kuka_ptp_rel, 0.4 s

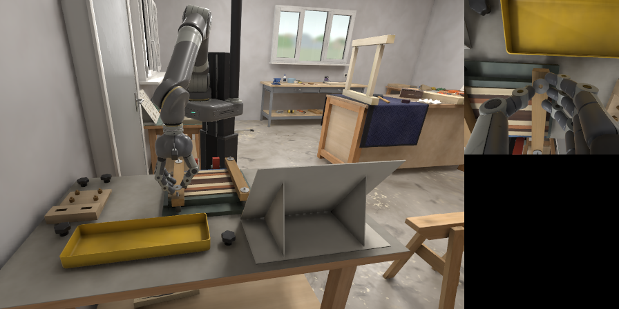R joints -54 48 -14 86 -2 57 56, 512 431 962, 0 -1 -100, 80 -59 1, 22, tips 0 -25 175, 30 15 178, 0 20 178, -30 11 178. Torso joints 853. Base. Camera 908 1037 1353, -69 -62 -37, -68 73 3

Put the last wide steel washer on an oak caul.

PTP_REL {A1 0.26, A2 1.69, A3 0.39, A4 0.02, A5 0.98, A6 -2.04, A7 0.37}
GRIP(18.3)
